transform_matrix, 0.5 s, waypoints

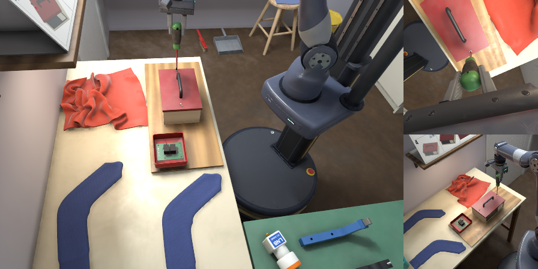R 413 -332 281, 0 1 -100, 82 -58 0, 32. Base. Camera 857 418 843, -38 -47 -80, -83 55 8
matrix: 0.577 0.817 0.002 0.413 0.817 -0.577 0.009 -0.332 0.008 -0.004 -1.000 0.281; gripper: 0.032
base: 0.000 0.000 0.000

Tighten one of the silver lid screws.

matrix: 0.982 -0.191 0.005 0.413 -0.191 -0.981 0.013 -0.331 0.003 -0.014 -1.000 0.277; gripper: 0.000
